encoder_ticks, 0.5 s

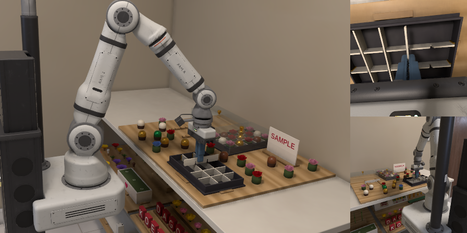R joints 19 11 127 0 42 -19, 428 -129 845, 1 -1 -100, 0 100 -1, 2. Torso joints 362. Base. Camera -265 -1177 1404, 46 83 -31, 88 -47 6
2266,2171,3495,2045,2522,1834,2,362,0,0,2048

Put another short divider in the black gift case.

2267,2199,3508,2045,2479,1833,0,362,0,0,2048
